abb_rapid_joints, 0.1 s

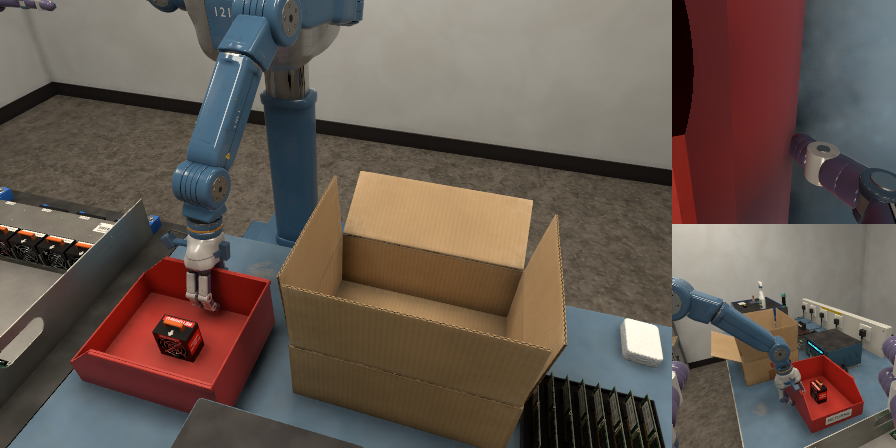R joints 169 62 103 32 -58 -17, 543 -255 452, 35 93 -6, 93 -36 -3, 126, tips 0 -75 146, 12 74 147, -12 74 147. L joints 104 -8 57 1 -35 7, 707 155 27, 19 0 -98, -98 0 -19, 0, tips 0 11 145, 12 -4 145, -12 -4 146. Torso joints 752. Camera 1211 546 690, -75 -22 -63, -29 96 0
T_ROB_R: MoveAbsJ [169.3,62.3,102.9,31.6,-57.7,-16.5], vmax, fine, tool0;
T_ROB_R: g_MoveTo 126.1;
T_ROB_R: Set_thumb [0.0,-74.9,145.6];
T_ROB_R: Set_index [11.5,73.6,146.7];
T_ROB_R: Set_middle [-11.5,73.6,146.7];
T_ROB_L: MoveAbsJ [104.3,-7.7,56.7,0.6,-35.3,7.1], vmax, fine, tool0;
T_ROB_L: g_MoveTo 0.0;
T_ROB_L: Set_thumb [0.0,11.3,145.2];
T_ROB_L: Set_index [11.5,-4.3,145.4];
T_ROB_L: Set_middle [-11.5,-4.0,146.2];
Set_torso [752.1];

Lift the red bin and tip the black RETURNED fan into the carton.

T_ROB_R: MoveAbsJ [170.1,63.3,103.3,30.4,-57.1,-15.7], vmax, fine, tool0;
T_ROB_L: MoveAbsJ [110.9,-7.6,61.3,2.4,-38.5,3.7], vmax, fine, tool0;
T_ROB_L: Set_thumb [0.0,-17.4,127.3];
T_ROB_L: Set_index [11.5,14.8,134.4];
T_ROB_L: Set_middle [-11.5,17.1,133.2];
